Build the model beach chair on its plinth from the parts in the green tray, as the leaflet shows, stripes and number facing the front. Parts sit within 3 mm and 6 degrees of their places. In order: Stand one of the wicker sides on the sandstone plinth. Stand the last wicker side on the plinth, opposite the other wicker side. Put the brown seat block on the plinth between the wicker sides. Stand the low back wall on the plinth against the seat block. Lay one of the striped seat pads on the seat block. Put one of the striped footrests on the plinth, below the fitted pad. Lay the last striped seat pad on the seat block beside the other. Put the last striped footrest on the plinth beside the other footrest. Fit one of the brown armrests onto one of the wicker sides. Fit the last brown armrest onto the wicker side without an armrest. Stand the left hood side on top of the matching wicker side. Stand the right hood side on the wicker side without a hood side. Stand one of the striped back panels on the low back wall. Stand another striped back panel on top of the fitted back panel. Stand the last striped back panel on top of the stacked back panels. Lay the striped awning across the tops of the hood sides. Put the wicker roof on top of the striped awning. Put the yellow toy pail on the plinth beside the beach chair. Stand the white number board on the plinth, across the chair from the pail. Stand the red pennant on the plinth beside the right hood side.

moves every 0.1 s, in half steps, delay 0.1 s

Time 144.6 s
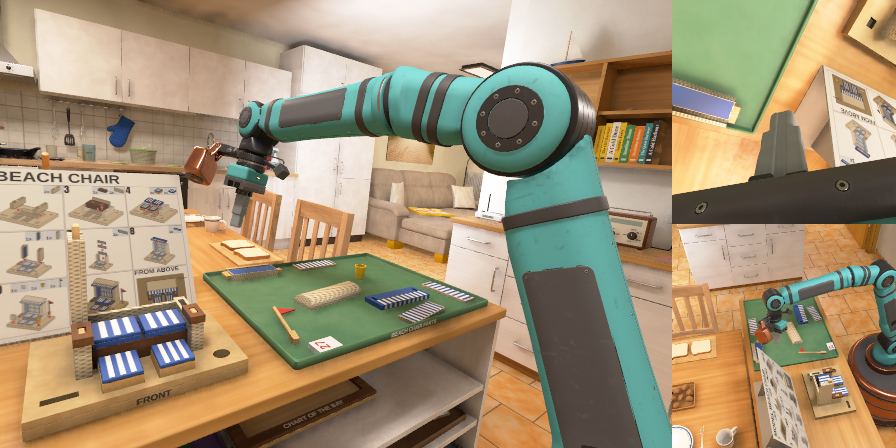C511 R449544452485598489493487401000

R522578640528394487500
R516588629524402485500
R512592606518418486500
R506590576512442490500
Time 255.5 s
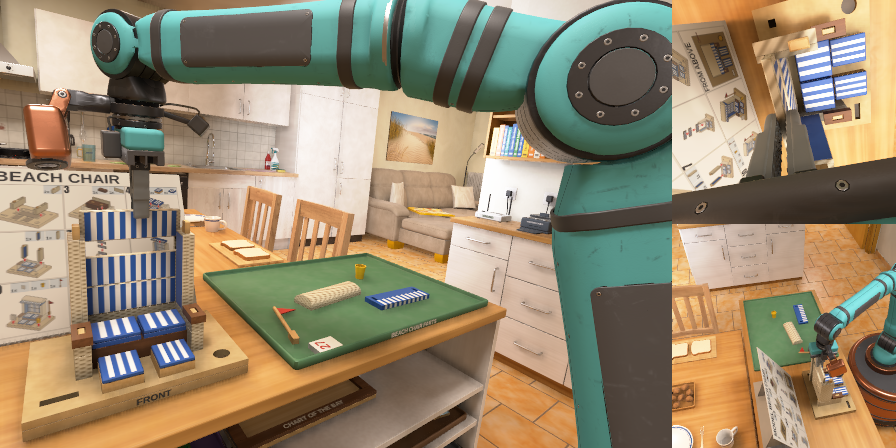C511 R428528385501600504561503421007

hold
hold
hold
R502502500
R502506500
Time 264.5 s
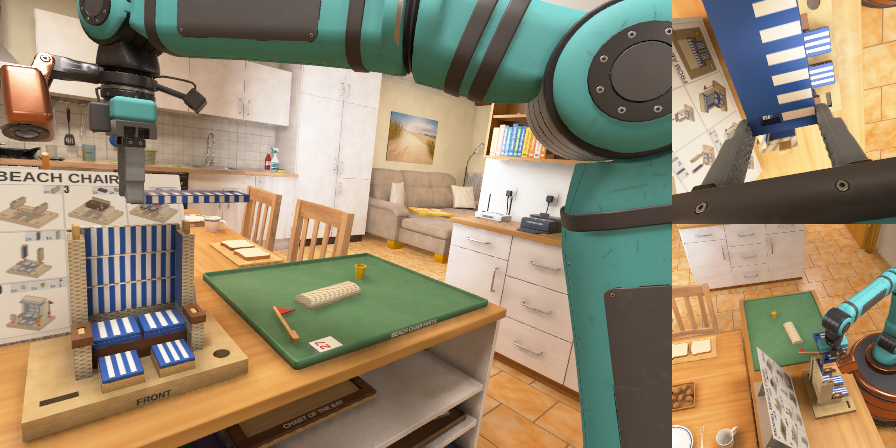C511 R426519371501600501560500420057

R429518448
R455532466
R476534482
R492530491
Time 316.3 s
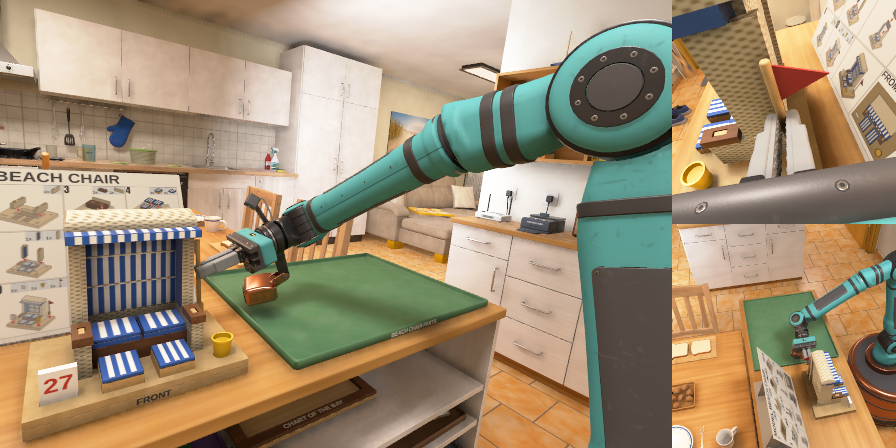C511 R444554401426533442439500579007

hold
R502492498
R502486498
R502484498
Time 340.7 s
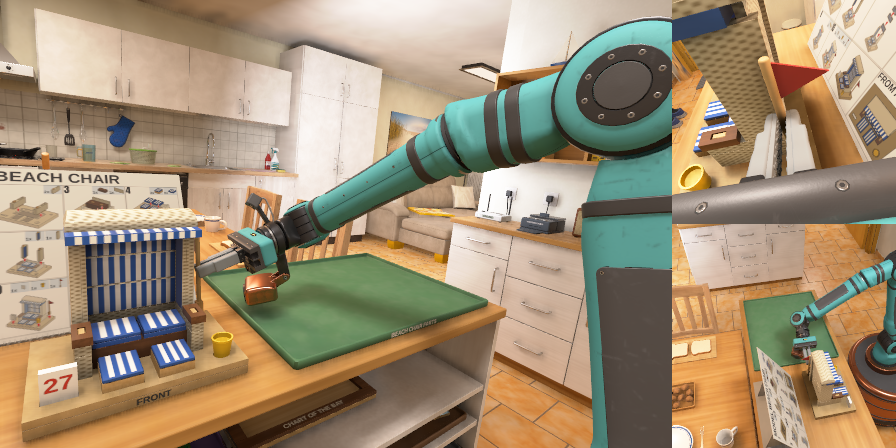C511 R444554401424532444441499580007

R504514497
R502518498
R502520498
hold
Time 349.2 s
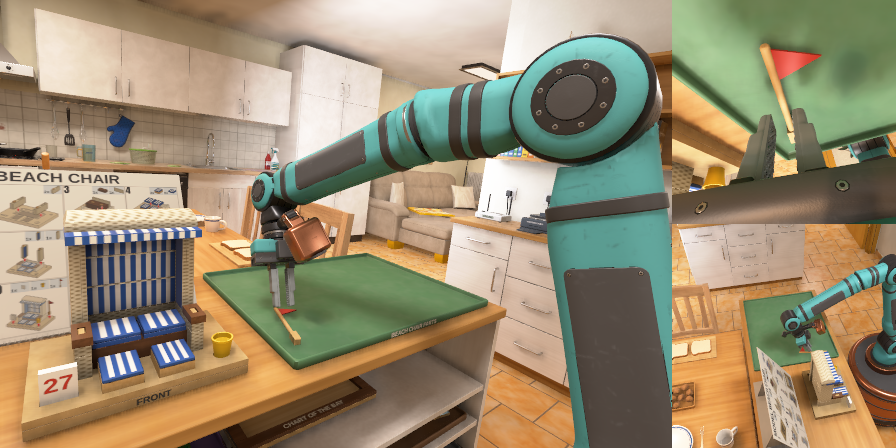C511 R482575414519589459591500542018

R502528500
R502514500
R502506500500500500483
hold
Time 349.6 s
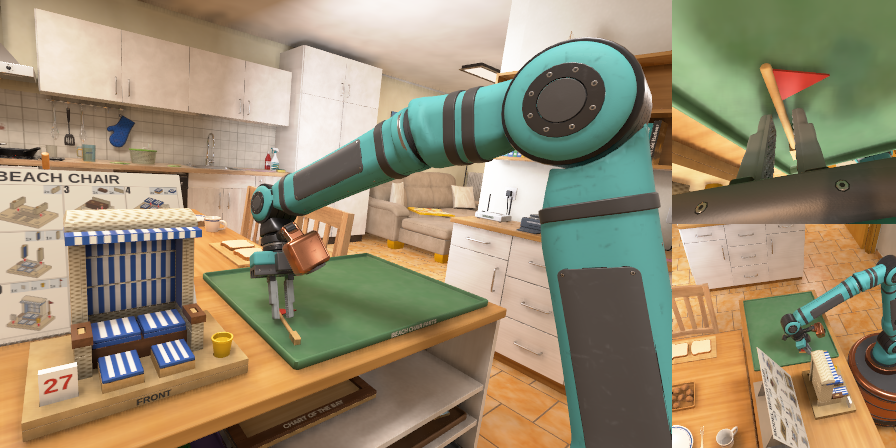C511 R482580414519589458591500542018

hold
hold
R502496498
R502482498
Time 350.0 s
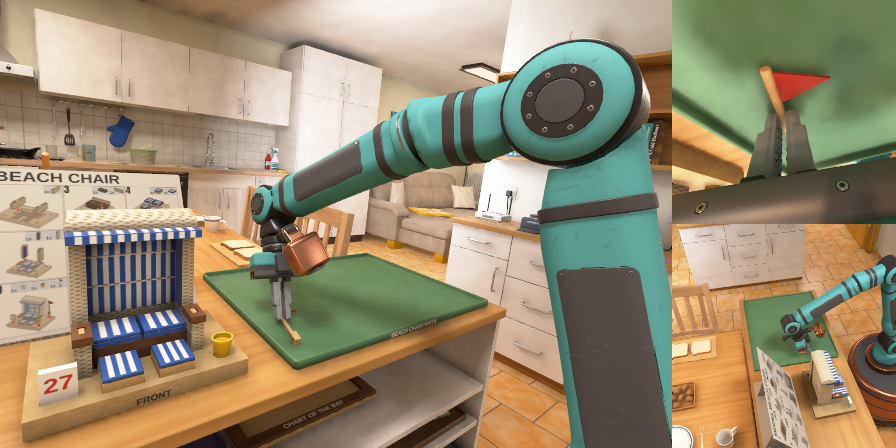C511 R482580414519589458591500542006

R502466498502504500500
R497446496504518497500
R493436495505534493500
R484434493506560489500
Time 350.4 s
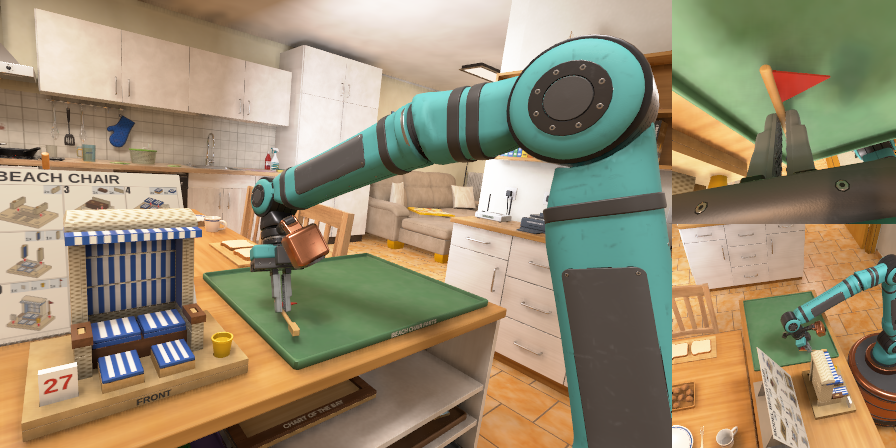C511 R481573414517589458594498534006

R478438490505580485500
R471444487505596481500
R469452486500602478500
R467458486496606476500
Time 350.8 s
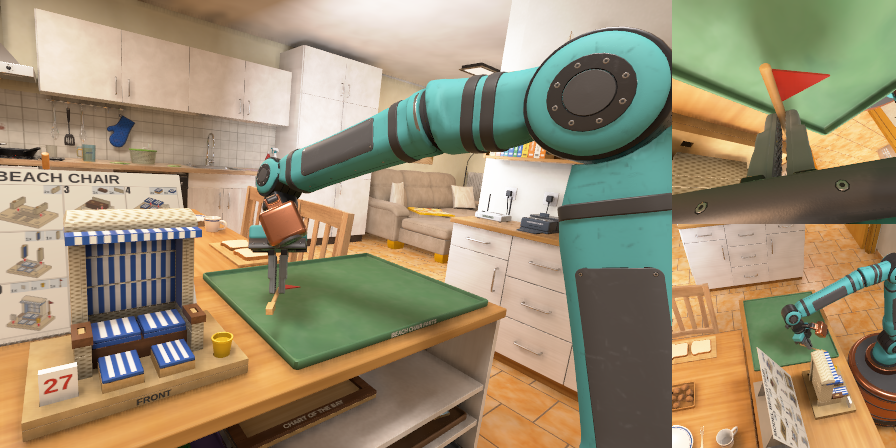C511 R477564412506589456598487487006

R467464486493608475500
R469466486489608474500
R469470486485608472500
R469472488481606473500
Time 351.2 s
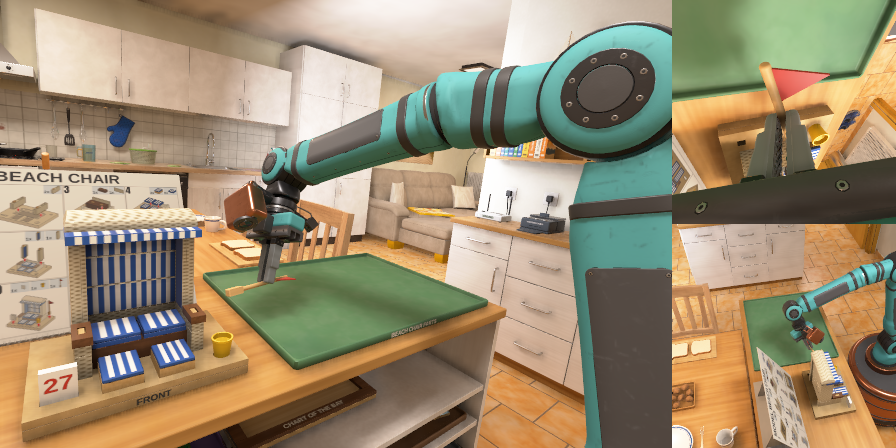C511 R471559410491587452571472435006

R467474488476606472500
R467474488472604471500
R469476488468602469500
R469478486463600468500
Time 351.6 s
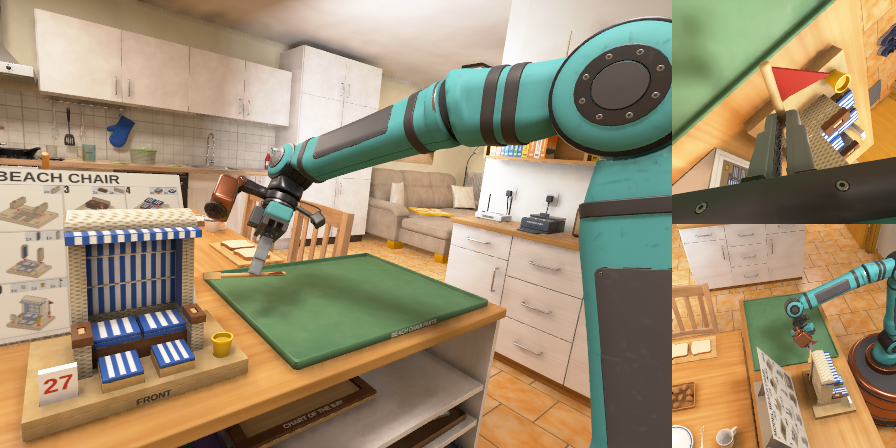C511 R466555409476583449518453414006

R469478486460600469500
R469480486455598468500
R469480488451596468500
R469482488447592467500
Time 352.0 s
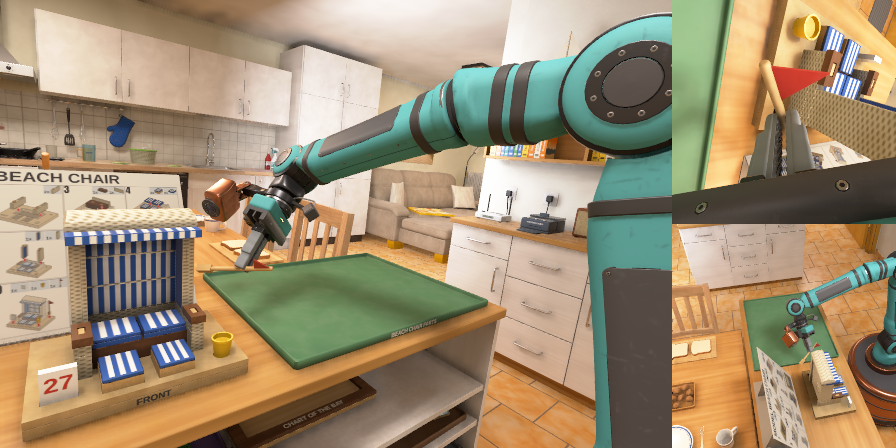C511 R461553407462576447463435433006

R469482488445590466500
R469484488440586464500
R469484488436584463500
R469486488432582464500
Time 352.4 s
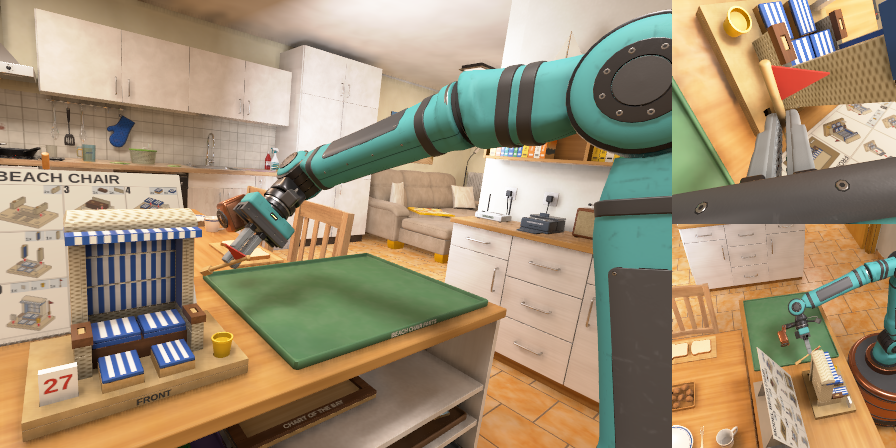C511 R455550405450567446428433483006

R469486488430580464500
R471488487426576465500
R471490487424572463500
R473494489424566465500
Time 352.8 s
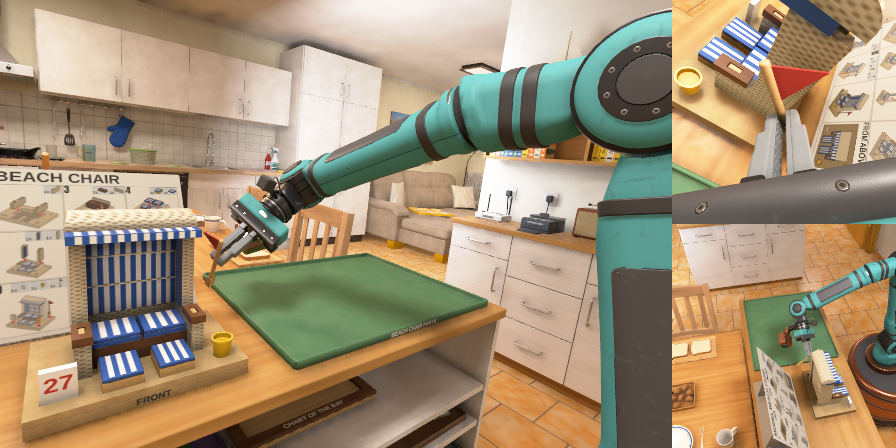C511 R450549403438556445421454541006

R473496489427558467500
R478500490436548473500
R482504491445538478500
R489512494463526485500
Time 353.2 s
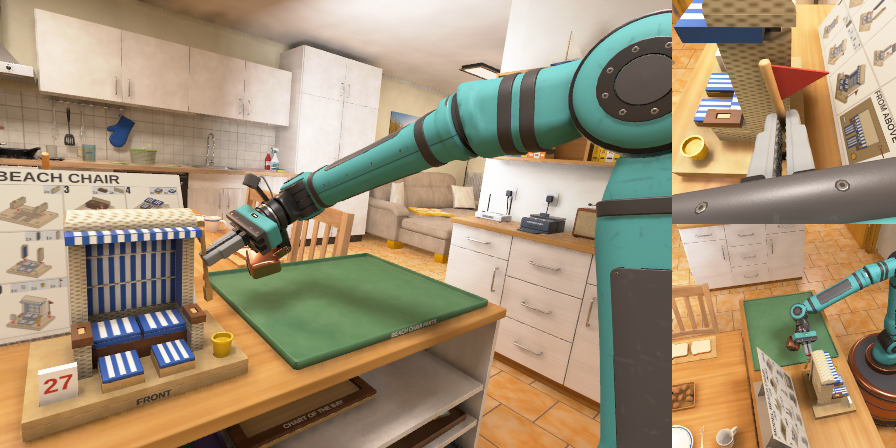C511 R446549401431547445434488574006

R493514497476516490500
R498512498
hold
hold
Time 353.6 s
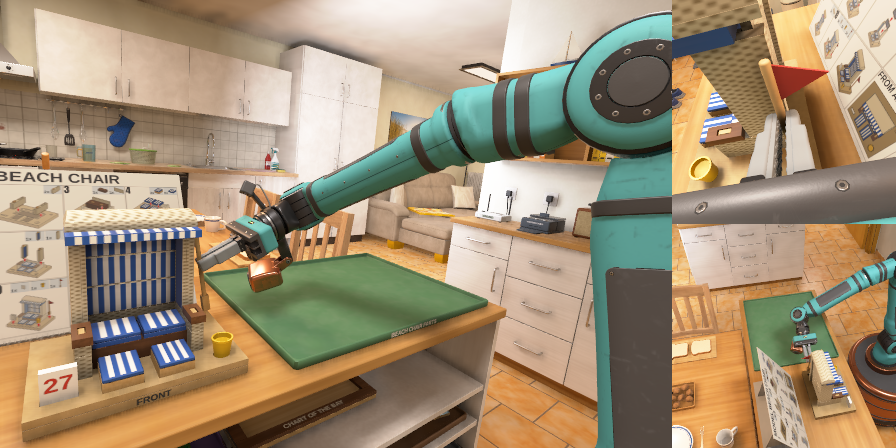C511 R445551401429544445439499579006

hold
R501492496495504505500
R499488496492506512500
R499496496490508514500
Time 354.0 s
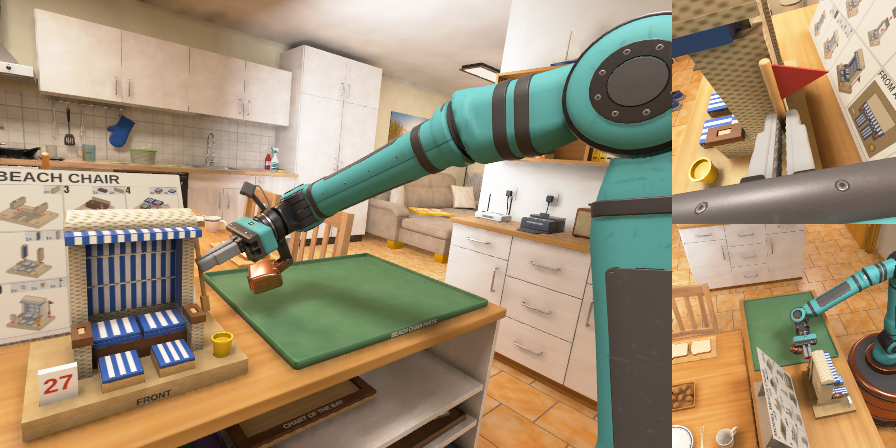C511 R444551401427541445440500580006

R499508496490506514500
R500512498494504509500
R502508498
R502502498498502502500
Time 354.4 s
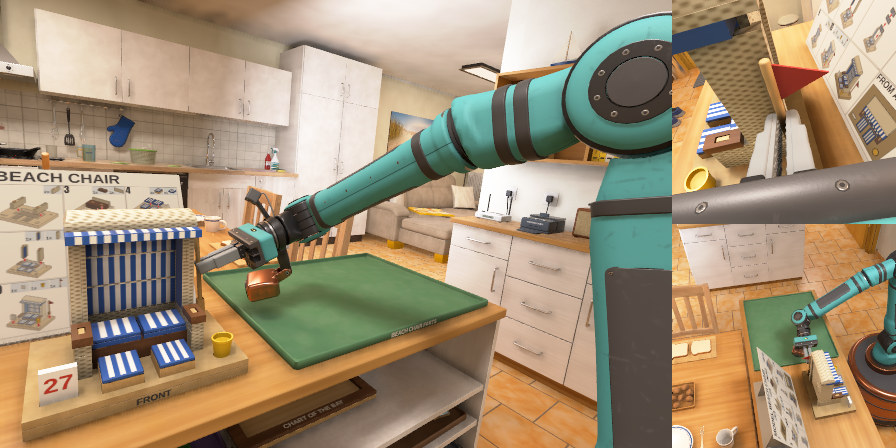C511 R444553401423534446442500582006

R504498497
hold
hold
R502498500
R502500500500496502500
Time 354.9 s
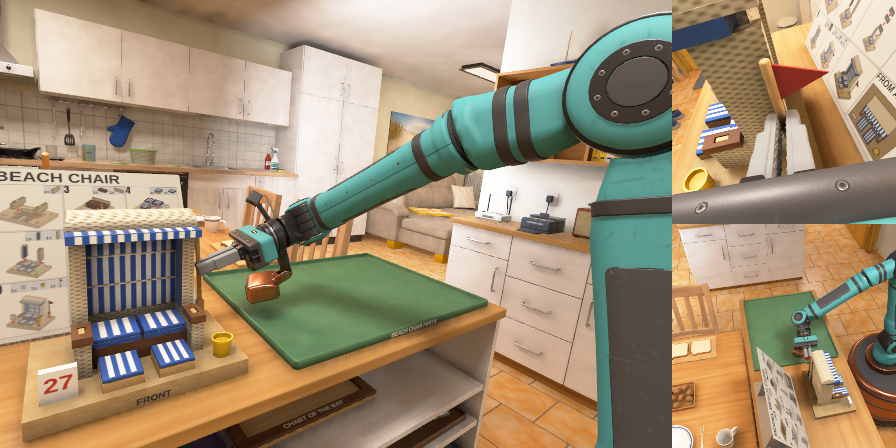C511 R444553400423534446443500582007

R502504500499494504500
R502508500
R502510500
R504512499
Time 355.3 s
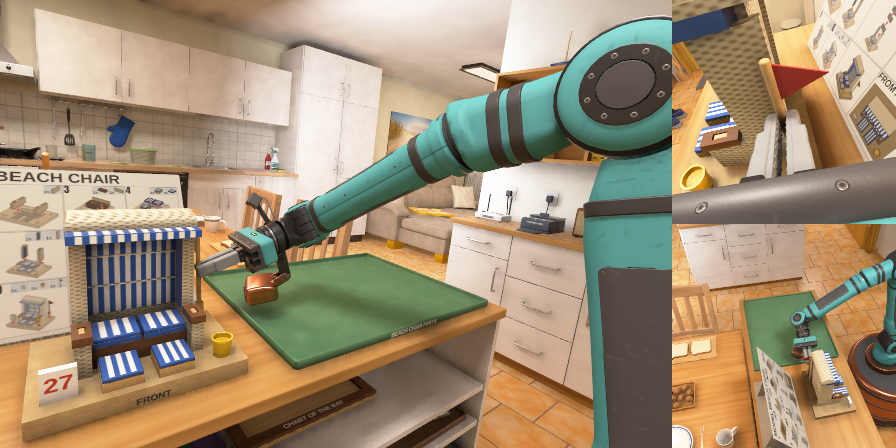C511 R444554401424532444441499580007

R504512499
R502516500
R502520498
hold
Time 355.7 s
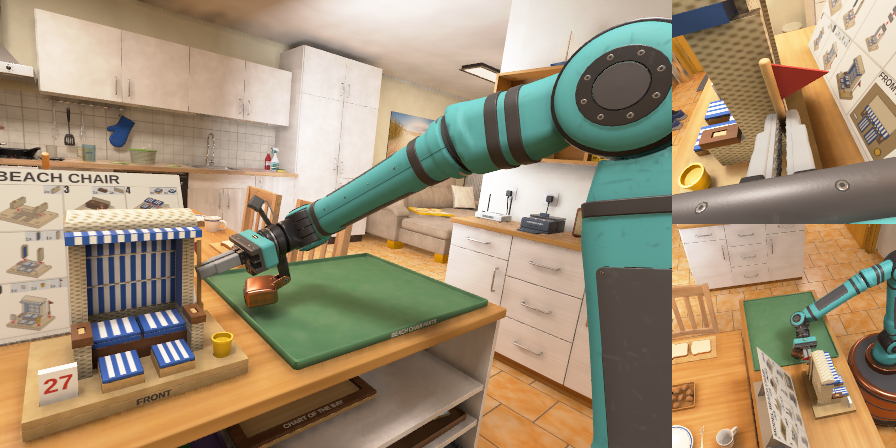C511 R444555401423530444441499580007

R500498500500500500500
R500494500502500498500
hold
hold
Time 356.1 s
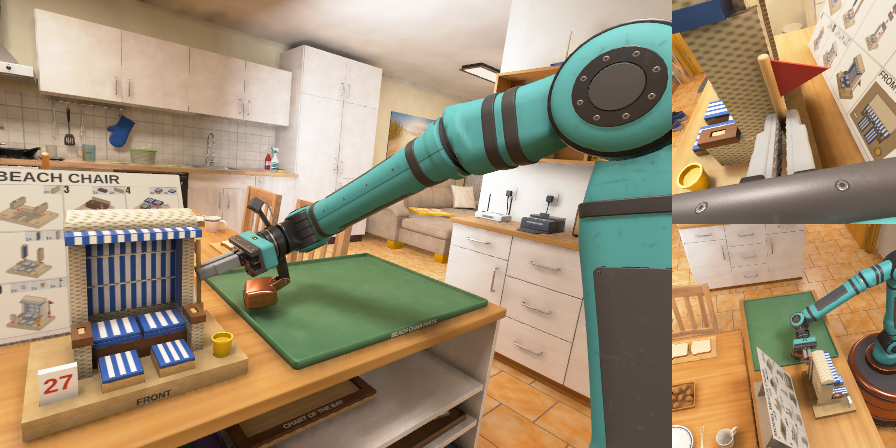C511 R444555401423531444440499580007

hold
hold
R504492497502500498500
R504488497
R504486497
